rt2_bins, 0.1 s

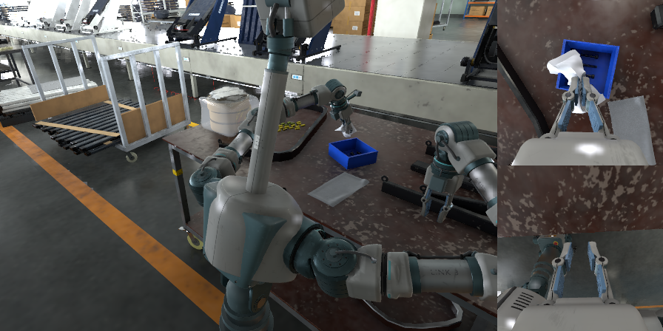R 417 -304 978, 0 0 -100, -1 -100 0, 28. L 797 192 970, 53 -2 -85, -27 -95 -15, 4. Base. Camera -382 -488 1522, 58 66 -49, 73 -68 -5

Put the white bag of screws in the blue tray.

0 128 128 128 128 128 128 181 133 126 123 129 127 124 255 128 128 128
